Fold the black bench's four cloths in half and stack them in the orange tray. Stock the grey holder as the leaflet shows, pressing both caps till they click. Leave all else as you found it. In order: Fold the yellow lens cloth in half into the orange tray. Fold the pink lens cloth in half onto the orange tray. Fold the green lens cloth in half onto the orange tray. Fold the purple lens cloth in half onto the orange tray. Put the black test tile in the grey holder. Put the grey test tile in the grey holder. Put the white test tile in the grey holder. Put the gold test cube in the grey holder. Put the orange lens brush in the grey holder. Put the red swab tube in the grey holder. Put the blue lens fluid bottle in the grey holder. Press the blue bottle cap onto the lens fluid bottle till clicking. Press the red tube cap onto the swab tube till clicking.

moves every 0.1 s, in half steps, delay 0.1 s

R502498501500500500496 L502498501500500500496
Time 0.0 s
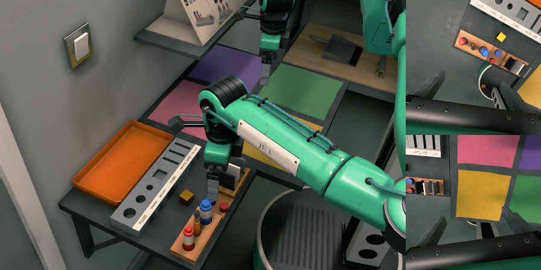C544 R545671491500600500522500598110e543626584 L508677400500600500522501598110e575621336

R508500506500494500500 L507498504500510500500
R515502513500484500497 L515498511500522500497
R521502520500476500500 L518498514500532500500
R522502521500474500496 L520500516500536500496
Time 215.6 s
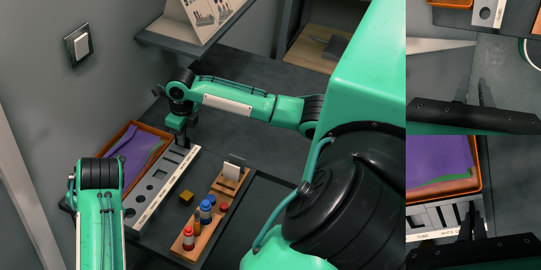C544 R486725475500600500547500588005e575677451 L440695377477596513584526453020e471659280

R502498500500502500505
R502498500500502502513
hold
R502494500
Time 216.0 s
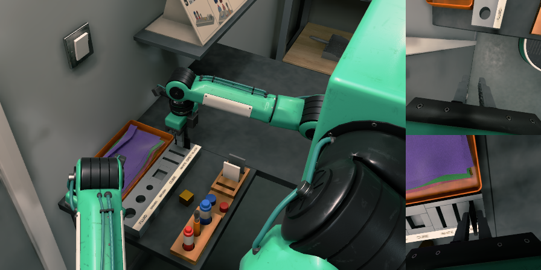C544 R486725475500600500547500588021e576677450 L440695377477596513584526453020e471659280

R500472500
R503448497
R518442489
R533454482
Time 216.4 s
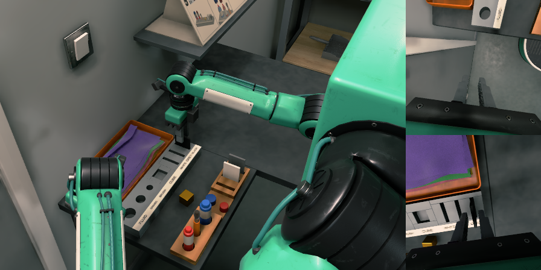C544 R486718475500600500548500588021e575677451 L440695377477596513584526453020e471659280

R525474486
hold
R502500500
hold
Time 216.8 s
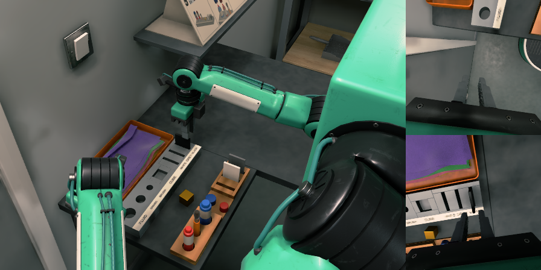C544 R490714473500600500548500588021e579678451 L440695377477596513584526453020e471659280

hold
hold
R540498480
R578498458
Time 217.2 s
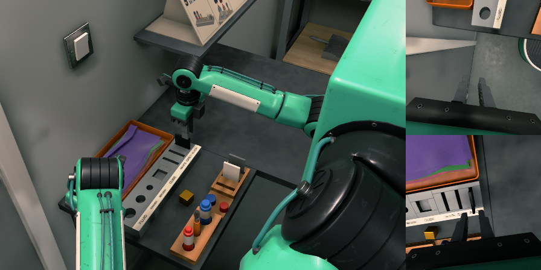C544 R492714472500600500548500588021e581679450 L440695377477596513584526453020e471659280

R599498449
R597496452
R595498450
R591500453
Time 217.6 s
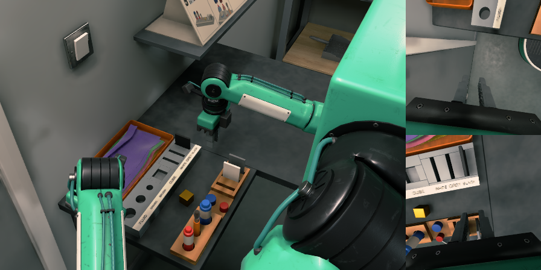C544 R512714461499600500548500588021e602681444 L440695377477596513584526453020e471659280

R579510460
R562522468
R535532481
R513538493
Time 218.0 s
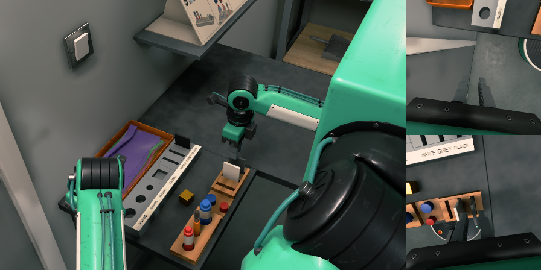C544 R525718454499600500548500588021e615681439 L440695377477596513584526453020e471659280

R502540500
R500536500
R502522500
hold
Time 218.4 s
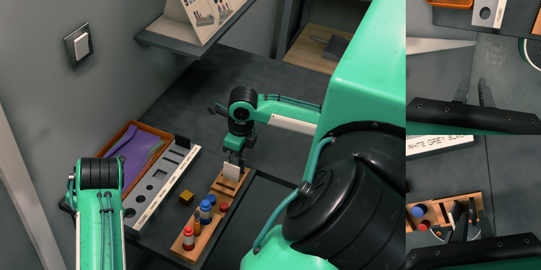C544 R525725454500600500548500588021e616681438 L440695377477596513584526453020e471659280

hold
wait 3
R500500500
hold
hold
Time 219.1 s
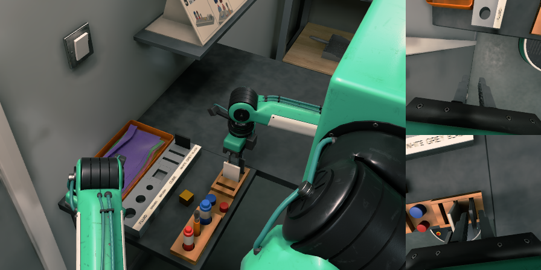C544 R525725455500600500548500588021e616681438 L440695377477596513584526453020e471659280

hold
R502498500500500500479
hold
hold
hold
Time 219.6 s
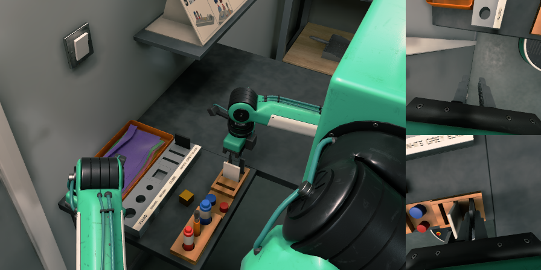C544 R525725455500600500548500588006e616681438 L440695377477596513584526453020e471659280

hold
hold
R502490500
R502482500
R502478500
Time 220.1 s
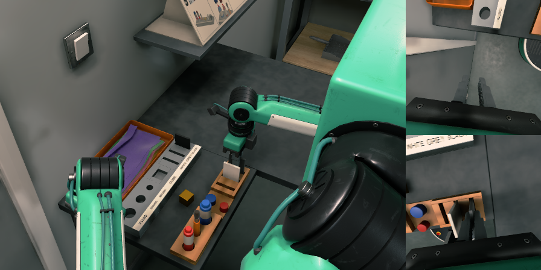C544 R525723455500600500548500588005e616681439 L440695377477596513584526453020e471659280

R500476498
R494466501
R487460505
R469468516
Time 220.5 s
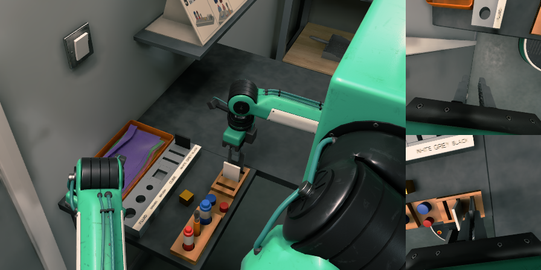C544 R524718455500600500548500588005e615681439 L440695377477596513584526453020e471659280

R448482525
R437490528
R434490526
R432492515
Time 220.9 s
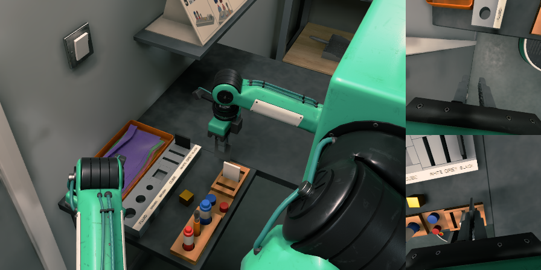C544 R511714461500600500548500588005e600681444 L440695377477596513584526453020e471659280

R429498503
R427500495
R429500497
R440502506
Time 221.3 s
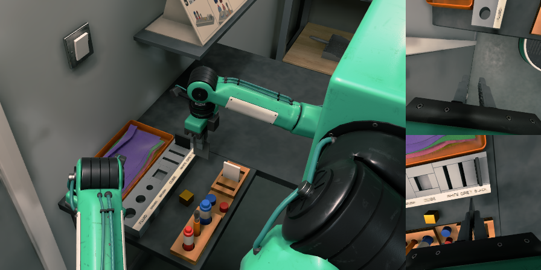C544 R496715461500600500548500588005e585681445 L440695377477596513584526453020e471659280

R454504515
R462504522
R464504521
R462504522
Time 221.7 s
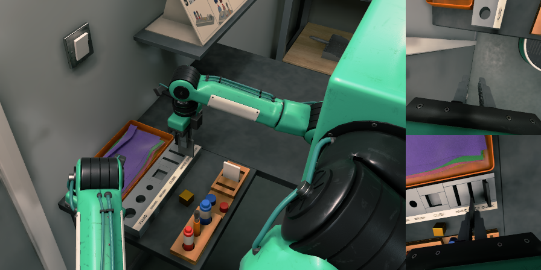C544 R487716464500600500548500588005e578679447 L440695377477596513584526453020e471659280

R464502519
R478500512
hold
hold
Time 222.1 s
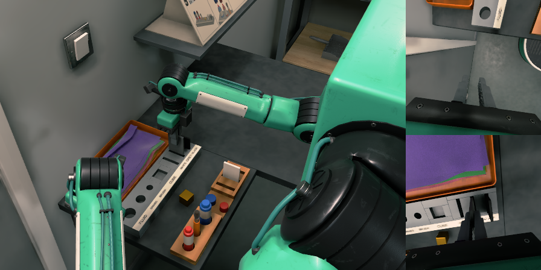C544 R481717467500600500547500588005e571677448 L440695377477596513584526453020e471659280

hold
hold
hold
R500502502
R502506501
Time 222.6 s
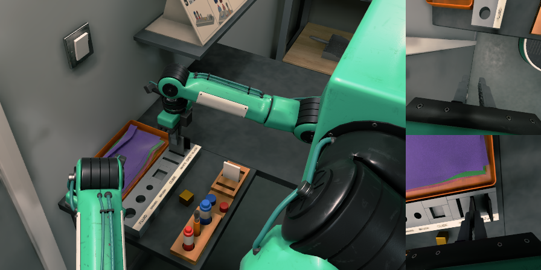C544 R481717467500600500547500588005e571677448 L440695377477596513584526453020e471659280

R502508501
R502510501
R502510501
R502510500
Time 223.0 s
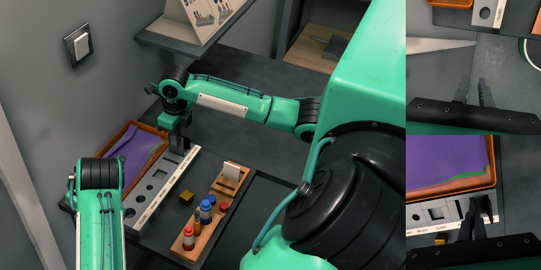C544 R481718468500600500548500588005e572677448 L440695377477596513584526453020e471659280

R502510500
R502510500
R502510500
R502510500
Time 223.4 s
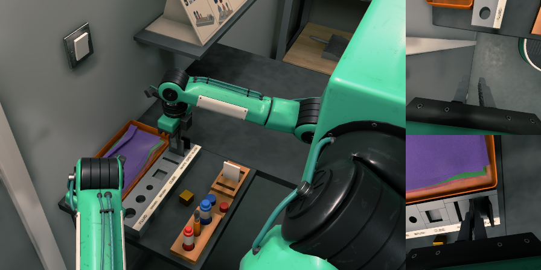C544 R481721468500600500547500588005e572678448 L440695377477596513584526453020e471659280

R502510500
R502510500
R502510500
R502510500
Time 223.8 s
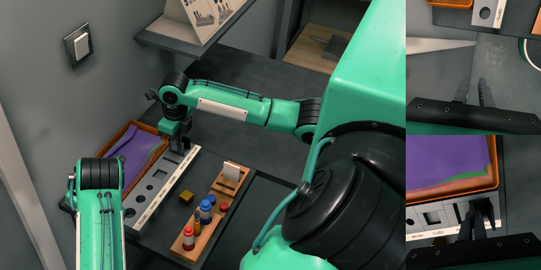C544 R481724468500600500547500588005e572678448 L440695377477596513584526453020e471659280

R502510500
R502510500
R502498500
hold
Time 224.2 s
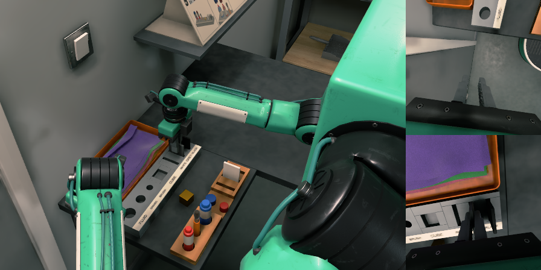C544 R481725468500600500547500588005e572678447 L440695377477596513584526453020e471659280

hold
hold
hold
hold
R502498500500500500510
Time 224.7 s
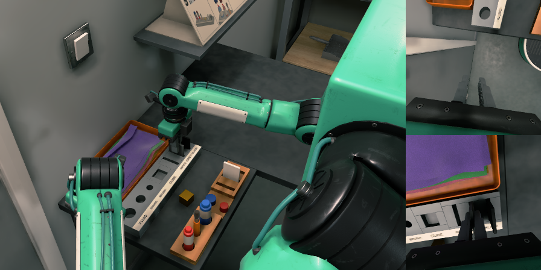C544 R481725468500600500547500588005e572678447 L440695377477596513584526453020e471659280

R502498500502500500505
R502498500502500500508
hold
R502494500
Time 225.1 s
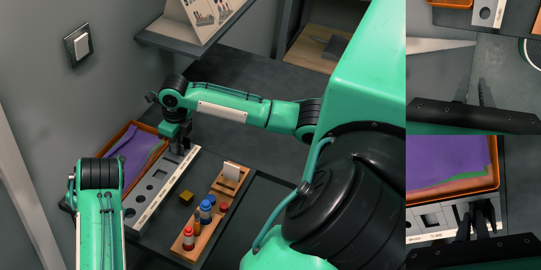C544 R481725468500600501548499588021e572678447 L440695377477596513584526453020e471659280

R502472500
R506450499
R518444489
R531456482
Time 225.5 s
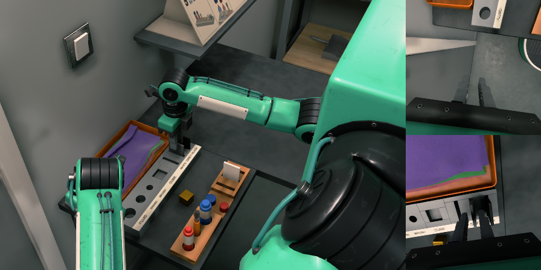C544 R483717467500600501547499588021e573678448 L440695377477596513584526453020e471659280

R526474488
hold
R504498499
hold
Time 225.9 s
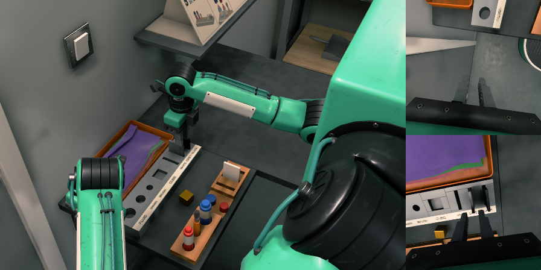C544 R486714466500600501548499588021e575678448 L440695377477596513584526453020e471659280

R507498496
R540498480
R577498461
R595498450
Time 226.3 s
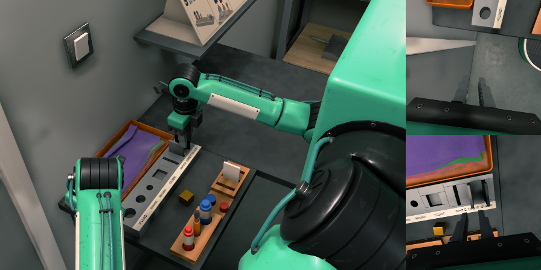C544 R491714463500600501548499588021e578679447 L440695377477596513584526453020e471659280

R597496450
R595498450
R593502451
R578512458
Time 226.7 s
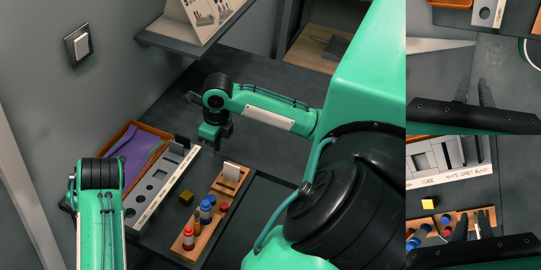C544 R511714452500600501548500588021e598682441 L440695377477596513584526453020e471659280

R562522468
R536532481
R513538495
R502540500
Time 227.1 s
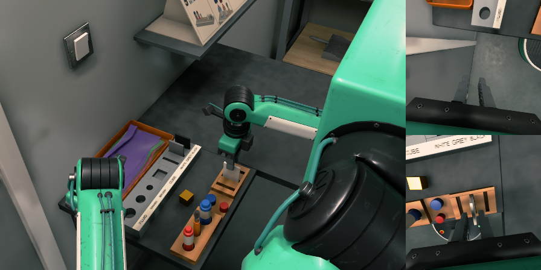C544 R521719447500600501548499588021e612682436 L440695377477596513584526453020e471659280

R500536500
R502522500
hold
hold
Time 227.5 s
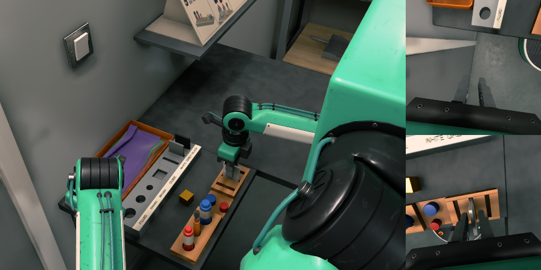C544 R521725447500600500548499588021e613682436 L440695377477596513584526453020e471659280

hold
R500498500500500500479
hold
hold
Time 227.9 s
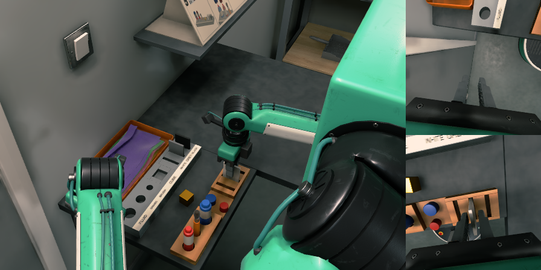C544 R521725447500600500548499588009e613682436 L440695377477596513584526453020e471659280

hold
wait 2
R502490500
R502482500
R502478500
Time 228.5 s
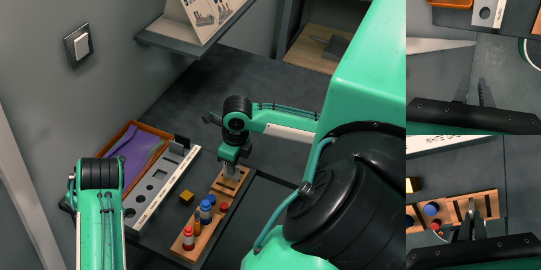C544 R521725447500600500548499588005e613682436 L440695377477596513584526453020e471659280

R502476500
R497466503
R487460507
R466468512
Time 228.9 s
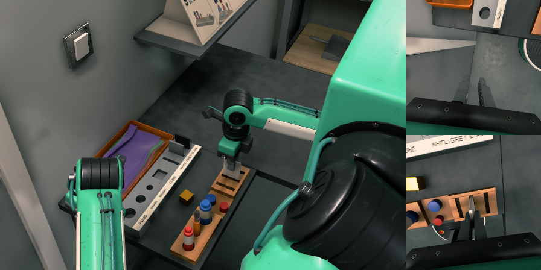C544 R521719447500600501548499588005e612682436 L440695377477596513584526453020e471659280

R445482518
R433490522
R431492523
R432494515
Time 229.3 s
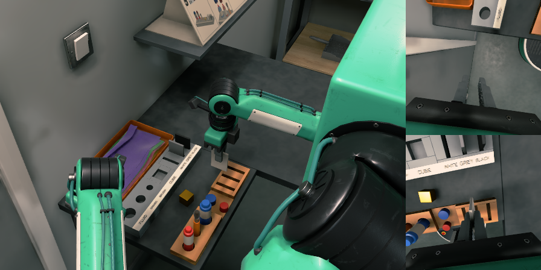C544 R509715451501600500548499588005e596683440 L440695377477596513584526453020e471659280

R431496504
R430500501
R430500501
R443502510
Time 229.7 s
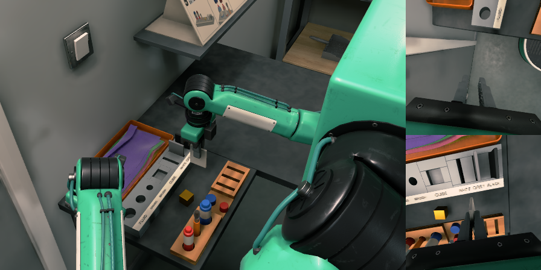C544 R496715453501600500548499588005e585682441 L440695377477596513584526453020e471659280

R455504517
R462504522
R462502522
R464504521
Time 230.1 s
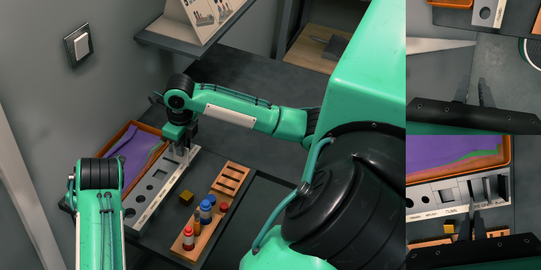C544 R483716456501600500548499588005e573679443 L440695377477596513584526453020e471659280

R465504519
R478502512
hold
hold
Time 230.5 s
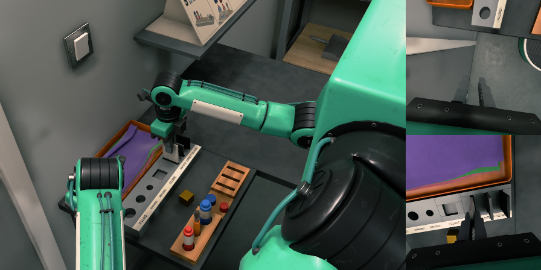C544 R477717460501600500547499588005e568678444 L440695377477596513584526453020e471659280

hold
hold
hold
R502498501
hold
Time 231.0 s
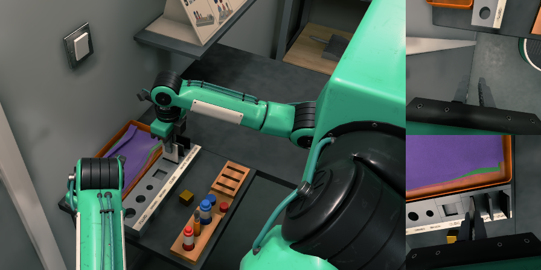C544 R477717459500600500547499588005e568678444 L440695377477596513584526453020e471659280

hold
hold
R502502500
R502506500
R502510500
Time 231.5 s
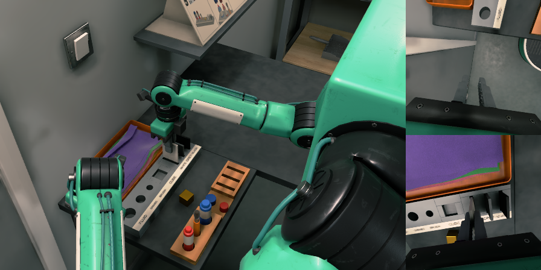C544 R477717460500600500548499588005e568678444 L440695377477596513584526453020e471659280

R502510500
R502510500
R502508500
R502510500
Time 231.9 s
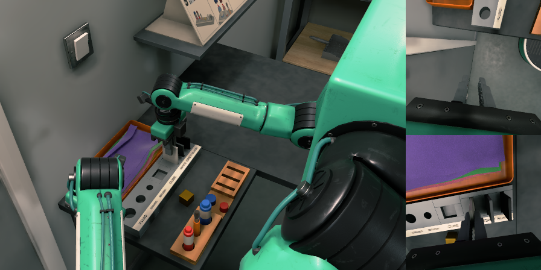C544 R477719460500600500548499588005e568678444 L440695377477596513584526453020e471659280

R502510500
R502510501
R502510501
R502510500
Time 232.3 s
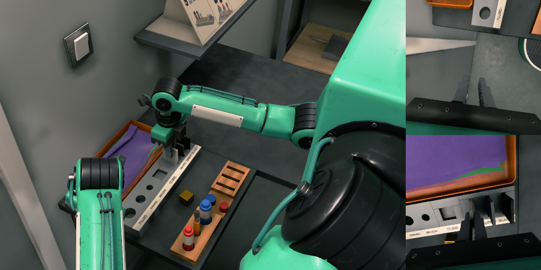C544 R477722460500600500547499588005e569678444 L440695377477596513584526453020e471659280

R502510500
R502510500
R502510500
R502510500
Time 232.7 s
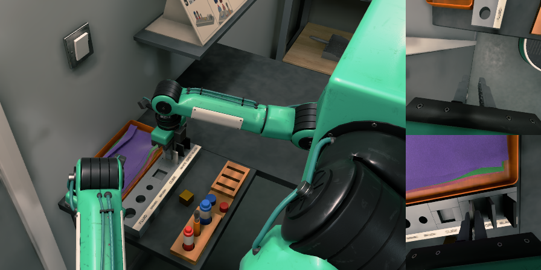C544 R477725460500600500548499588005e569678443 L440695377477596513584526453020e471659280

R504510499
R502498500
hold
hold
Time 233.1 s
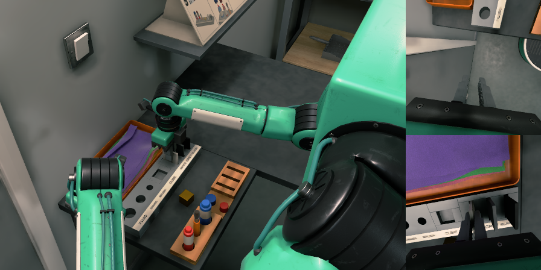C544 R477725460500600501547499588005e569678443 L440695377477596513584526453020e471659280

hold
hold
hold
R504498501500500500510
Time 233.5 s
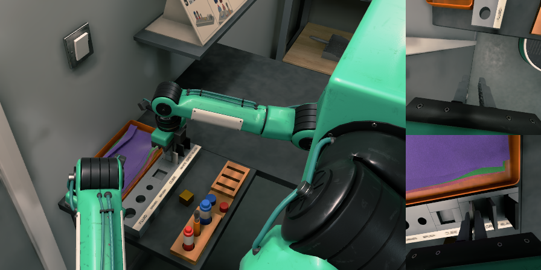C544 R477725460500600500547499588005e569678443 L440695377477596513584526453020e471659280

R504498501500500500516
R502498500
R502494500499498502500
R502472500
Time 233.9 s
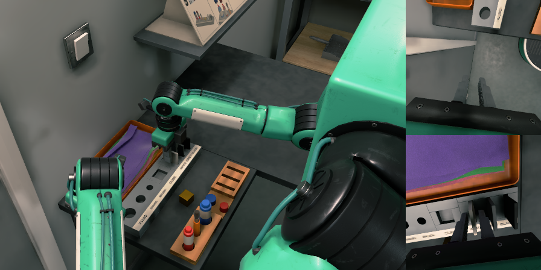C544 R478725460500600500547500588021e569678443 L440695377477596513584526453020e471659280

R506450499500500500500
R518444489
R531456482
R525474486
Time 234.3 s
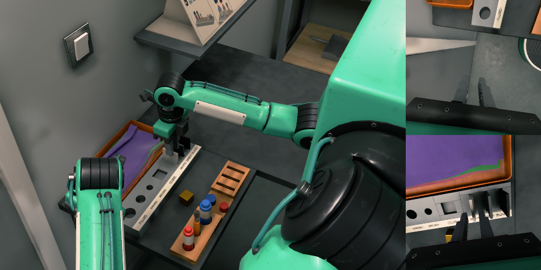C544 R481715458500600500547500588021e572679444 L440695377477596513584526453020e471659280

R511490495
hold
hold
hold
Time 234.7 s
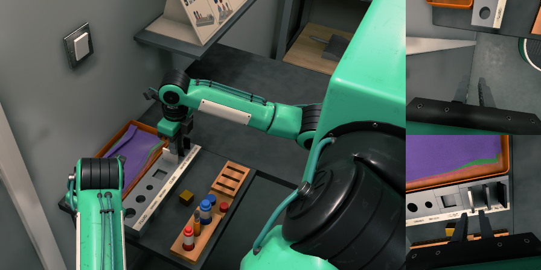C544 R482714458500600500547500588021e572679444 L440695377477596513584526453020e471659280

hold
R508500473500504500506
R514502449500510500512
R518504438500512500500
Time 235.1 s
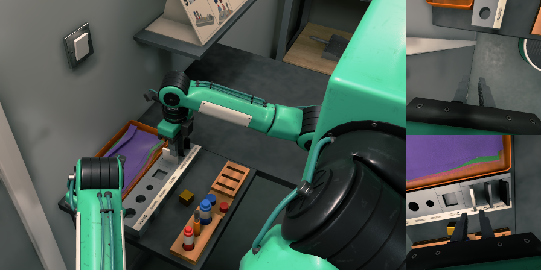C544 R483715452500600500550500587033e573680440 L440695377477596513584526453020e471659280

R516504440500510500507
R516504440500510500500
R517506442500512500503
R516516447500510500500
